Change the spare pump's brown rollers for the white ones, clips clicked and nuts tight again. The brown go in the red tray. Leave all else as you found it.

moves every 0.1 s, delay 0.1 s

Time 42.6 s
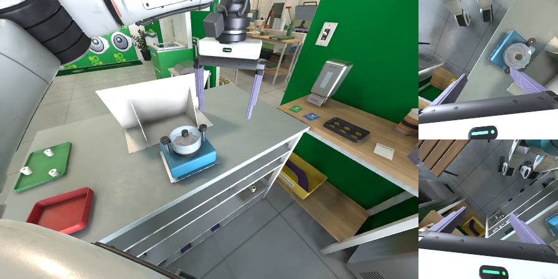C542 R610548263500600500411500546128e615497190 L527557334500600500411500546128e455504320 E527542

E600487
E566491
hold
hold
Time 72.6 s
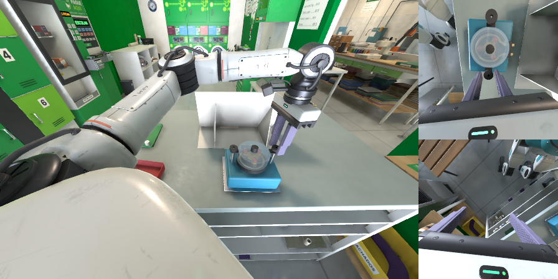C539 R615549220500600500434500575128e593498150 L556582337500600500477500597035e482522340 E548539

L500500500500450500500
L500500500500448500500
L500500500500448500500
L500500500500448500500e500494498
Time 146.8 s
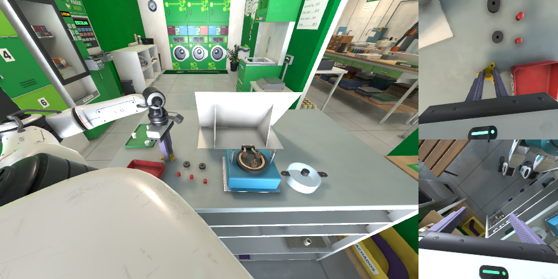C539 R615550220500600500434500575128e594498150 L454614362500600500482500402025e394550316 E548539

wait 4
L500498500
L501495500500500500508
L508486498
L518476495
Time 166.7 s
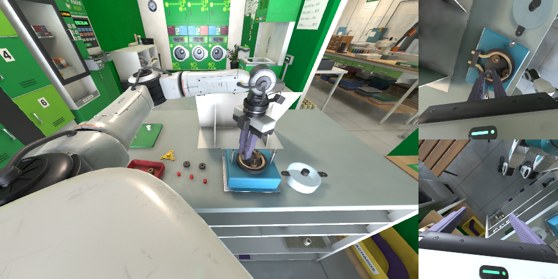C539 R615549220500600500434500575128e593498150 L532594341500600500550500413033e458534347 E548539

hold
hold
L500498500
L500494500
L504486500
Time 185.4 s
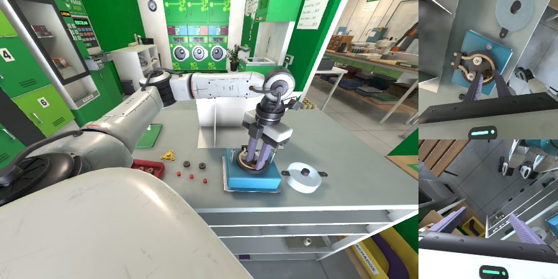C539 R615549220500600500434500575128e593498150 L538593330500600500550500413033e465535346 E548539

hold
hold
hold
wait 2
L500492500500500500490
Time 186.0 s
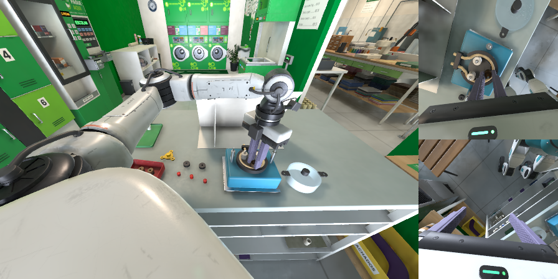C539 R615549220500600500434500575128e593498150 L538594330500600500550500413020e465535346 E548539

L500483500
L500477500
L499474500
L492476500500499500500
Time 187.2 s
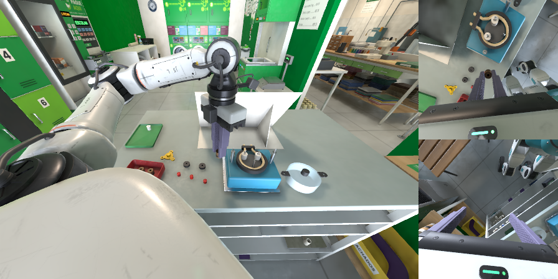C539 R615550220500600500434500575128e593498150 L501580329501600500554500416020e430533343 E548539

L447509498
L447510498500499501500
L447511498499499501500
L447512498499498501500
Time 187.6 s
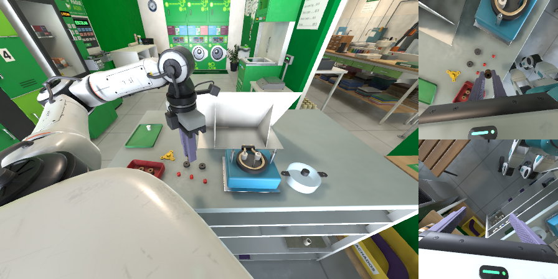C539 R615550220500600500434500575128e594498150 L478584329501600500556500417020e405538330 E548539

L448513498500498501500e454514451
L449515498
L450517498500498501500e463505441
L451519498e467492436
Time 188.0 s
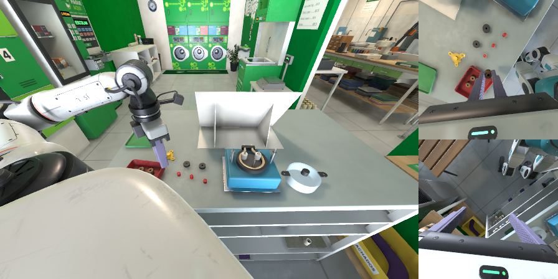C539 R615550220500600500434500575128e594498150 L455591328501600500559500419020e386543305 E548539

L455520498500498501500
L465520499500498501500
L477519500500498500500
L489514500
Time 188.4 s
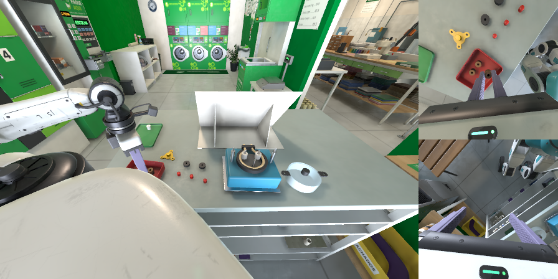C539 R615549220500600500434500575128e593498150 L440599327500600499561499421020e379540285 E548539

L497507500
L500503500
hold
hold
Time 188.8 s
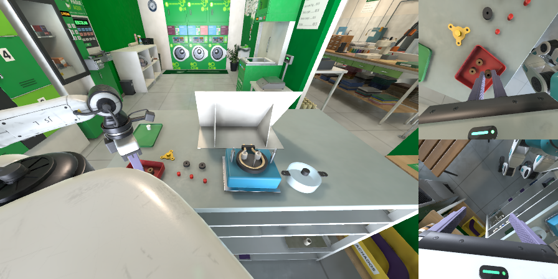C539 R615549220500600500434500575128e593498150 L439601327500600500561500421020e378540283 E548539

hold
L501508500
L500517500
L500521500
Re501500500 L500519500e500503499
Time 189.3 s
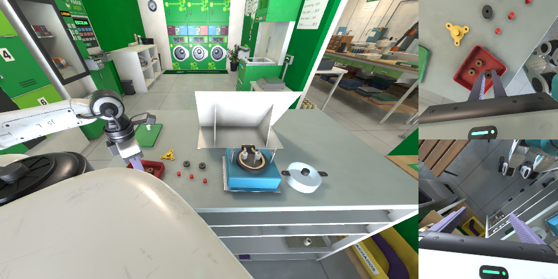C539 R615549220500600500434500575128e593498150 L439606327500600499561499421020e378539283 E548539

L500513500
L500506500501499500511
L500502500
L500500500500500500500
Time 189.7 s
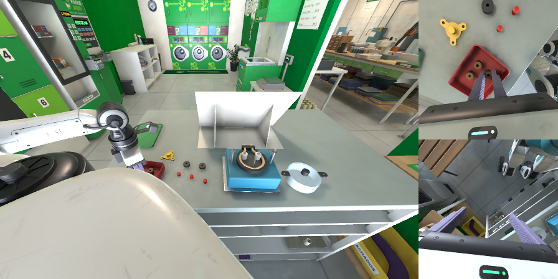C539 R615549220500600500434500575128e594499150 L439612327500600500562500421021e378541283 E548539

L500500500
hold
hold
L500498500
L500495501500500500503
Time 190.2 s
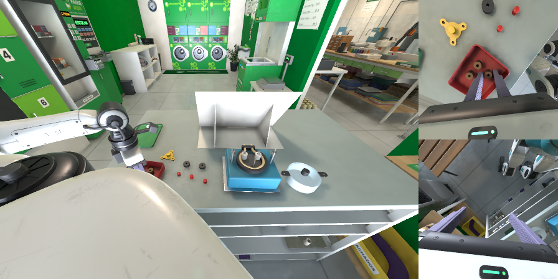C539 R615549220500600500434500575128e594499150 L439612327500600500561500421031e378540283 E548539

L498490505500496500500
L496486513501491500500
L493484527501488500500
L489484539502488500500e504502518
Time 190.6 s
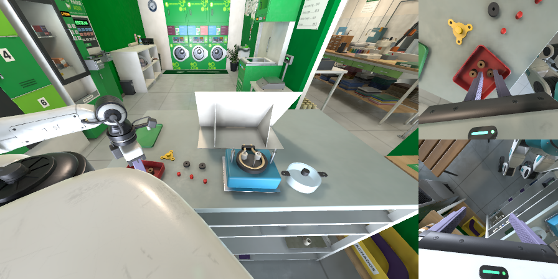C539 R615549220500600500434500575128e594499150 L438607332500600501568500427034e379540286 E548539

L487487545502489499500e505503520
L486491548503490499500e506501521
L486493549503490500500e506499522
L486494549503491500500e509498525
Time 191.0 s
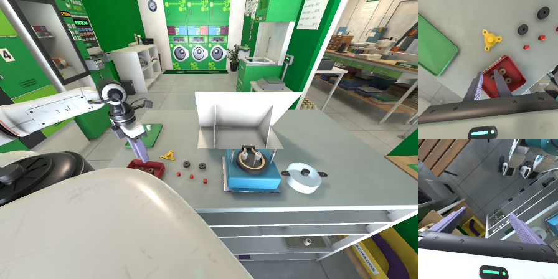C539 R615550220500600500434500575128e594499150 L432602352501600504580501439034e381541295 E548539

L486496549503492500500e509498524
L485497549503492500500e510499523
L485498549503492500500e512499525
L486499550504492500500e513499524
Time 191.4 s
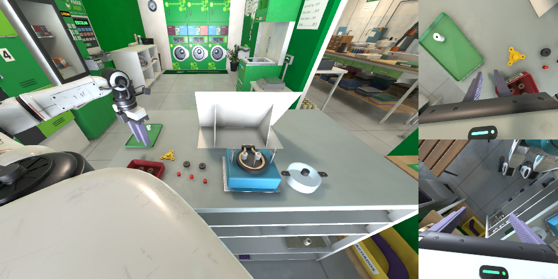C539 R615549220500600500434500575128e594499150 L426599373502600506587502451034e386540307 E548539

L486500550504492499500
L485501549503491499500
L485503550503491500500
L486505549504490500500
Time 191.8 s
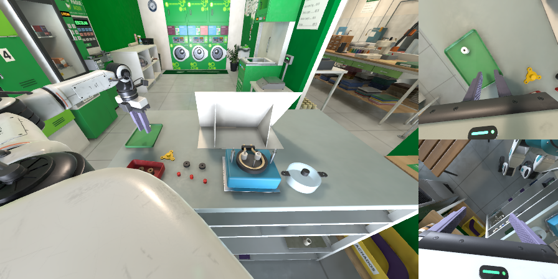C539 R615549220500600500434500575128e594499150 L420600395503599510593501463034e395539319 E548539

L486507547504489499500
L487510542503488499500
L491511530502489499500
L495511516502491500500
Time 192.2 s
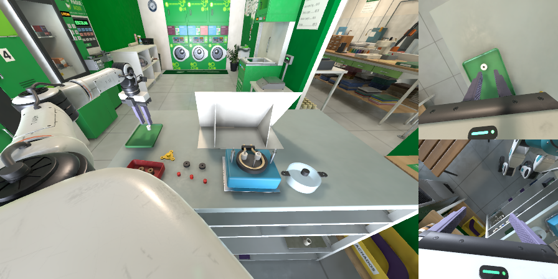C539 R615549220500600500434500575128e594499149 L415603414503599513598500479034e407539331 E548539

L497508506502494501500
L498504502
L499502501
hold
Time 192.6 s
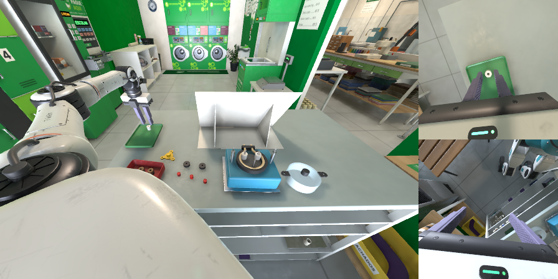C539 R615549220500600500434500575128e594499150 L414606416502599515599500486034e408539331 E548539

hold
hold
L500505500
L500510500
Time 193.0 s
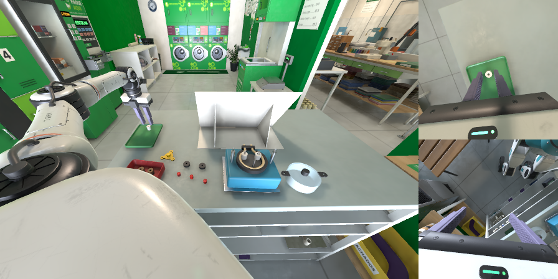C539 R615549220500600500434500575128e594499150 L414607417502599515599500486034e407540331 E548539

L500512500
L500510500500500500479
L500507500
L500503500
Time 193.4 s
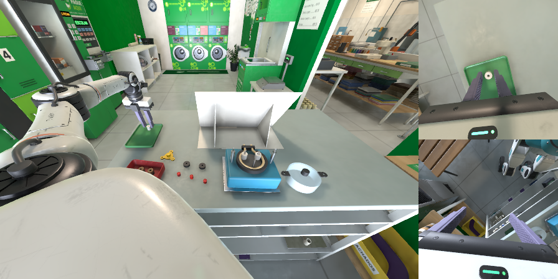C539 R615549220500600500434500575128e594499150 L414611417502599515599500486034e408540332 E548539

hold
L500500500
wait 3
L500500500500500500490
hold
hold
L500492500
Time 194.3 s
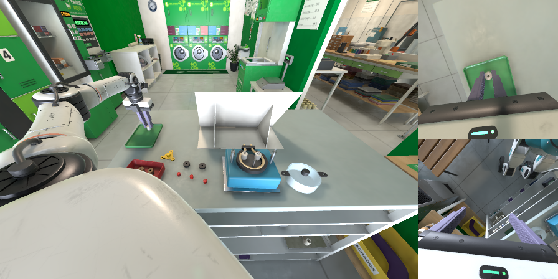C539 R615549220500600500434500575128e594499150 L414611417502599515599500486021e408540332 E548539

L502484499500501500500
L508482495500507500500
L515482489500512501500
L526481482499514501500
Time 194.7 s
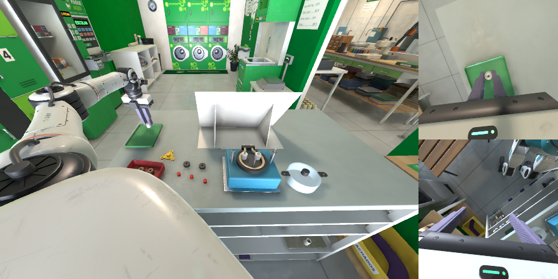C539 R615549220500600500434500575128e594499150 L417605415503599515598501479021e405539329 E548539

L535480476499514501500
L540481473499512501500
L542482472499510500500
L542483472498509499500
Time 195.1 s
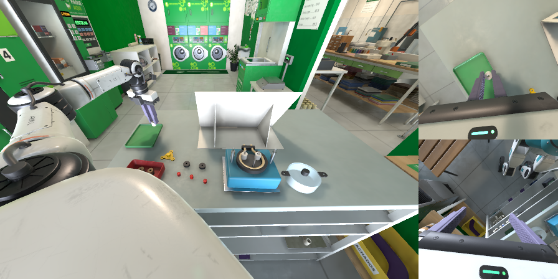C539 R615549220500600500434500575128e594499150 L432596404503599515592503460021e401538325 E548539

L542485472498509499500
L543486471498509499500
L543486471498508499500
L543486471499507499500
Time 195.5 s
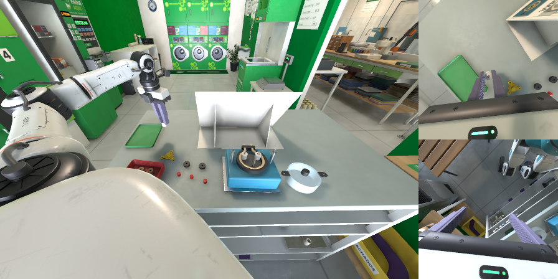C539 R615549220500600500434500575128e594499150 L450590392505599513586502448021e401538326 E548539

L543487471499508499500
L543488471498508499500
L543488472498507499500
L543489472499507499500
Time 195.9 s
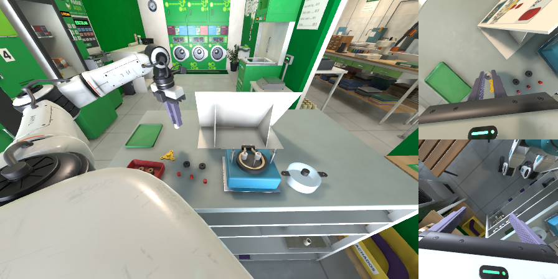C539 R615549220500600500434500575128e594499150 L469584379508599511579501439021e406538330 E548539

L543489471499507500500
Re500500500 L542490471499508500500e522494515
L543491471499508499500
L543490471499507498500
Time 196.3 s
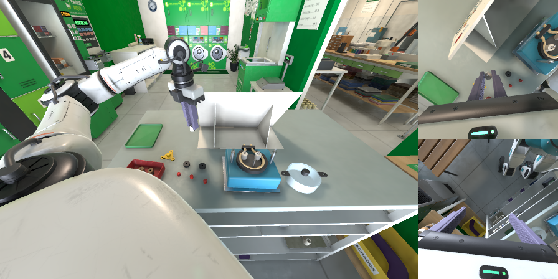C539 R615549220500600500434500575128e594499150 L488579366509599509572500430021e416536337 E548539

L543492470499508499500
L543493471500508499500
L543494471500508499500
L543495471499509499500
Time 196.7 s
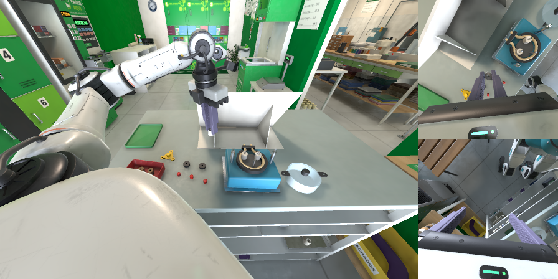C539 R615549220500600500434500575128e594499150 L507575353511599508563499422021e431533343 E548539

L543497471499509499500
L544499471500510499500e539491507
L543502471501511499500
L540508473501513499500
